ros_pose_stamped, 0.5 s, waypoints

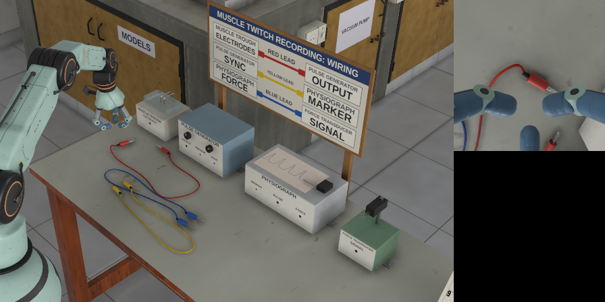R 568 359 86, 9 -1 -100, 97 -22 9, 26, tips 0 -21 132, 18 11 132, -18 11 132. Base. Camera -457 -1175 1308, 57 57 -59, 71 -71 1
pose: {position: {x: 0.5685, y: 0.3590, z: 0.0862}, orientation: {x: 0.779, y: 0.625, z: 0.031, w: 0.034}}
gripper: {position: 0.0263}
thumb: {thumb_x: 0.0000, thumb_y: -0.0209, thumb_z: 0.1324}
index: {index_x: 0.0183, index_y: 0.0106, index_z: 0.1325}
middle: {middle_x: -0.0183, middle_y: 0.0110, middle_z: 0.1324}
base: {forward: 0.0000, left: 0.0000, turn_left: 0.000}

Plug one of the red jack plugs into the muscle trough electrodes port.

pose: {position: {x: 0.5656, y: 0.3603, z: 0.0571}, orientation: {x: 0.758, y: 0.650, z: 0.032, w: 0.033}}
gripper: {position: 0.0213}
thumb: {thumb_x: 0.0000, thumb_y: -0.0187, thumb_z: 0.1309}
index: {index_x: 0.0147, index_y: 0.0085, index_z: 0.1305}
middle: {middle_x: -0.0147, middle_y: 0.0085, middle_z: 0.1304}
base: {forward: 0.0004, left: 0.0000, turn_left: -0.001}
